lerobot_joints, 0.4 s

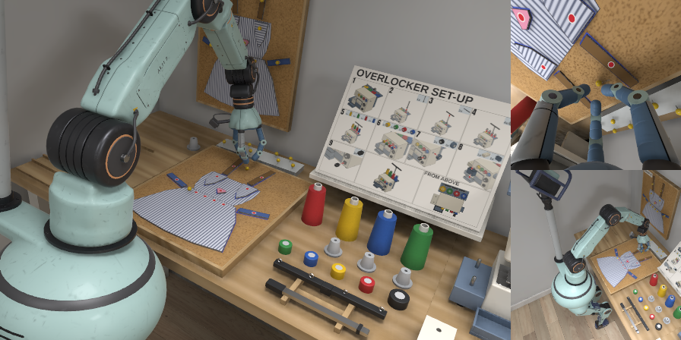R joints -5 38 90 -18 50 4, 517 -11 44, -7 -23 -97, 97 22 -12, 21, tips 0 -19 147, 16 9 147, -16 9 147. Torso joints 262. Base. Camera -525 -574 668, 78 40 -49, 50 -86 9
{"j1.pos": -4.8, "j2.pos": 38.3, "j3.pos": 89.6, "j4.pos": -18.0, "j5.pos": 49.9, "j6.pos": 3.9, "grip.pos": 15, "thumb_x.pos": 0.0, "thumb_y.pos": -18.5, "thumb_z.pos": 146.9, "index_x.pos": 15.7, "index_y.pos": 9.0, "index_z.pos": 146.5, "middle_x.pos": -16.0, "middle_y.pos": 9.2, "middle_z.pos": 146.7, "t1.pos": 262.0, "forward.pos": 0.0, "left.pos": 0.0, "turn_left.pos": 0.0}

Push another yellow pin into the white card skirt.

{"j1.pos": -1.3, "j2.pos": 36.5, "j3.pos": 92.7, "j4.pos": -8.3, "j5.pos": 44.5, "j6.pos": -34.4, "grip.pos": 15, "thumb_x.pos": 0.0, "thumb_y.pos": -18.7, "thumb_z.pos": 146.9, "index_x.pos": 15.9, "index_y.pos": 9.3, "index_z.pos": 146.5, "middle_x.pos": -16.5, "middle_y.pos": 9.3, "middle_z.pos": 146.7, "t1.pos": 261.9, "forward.pos": 0.1, "left.pos": 0.0, "turn_left.pos": 0.0}
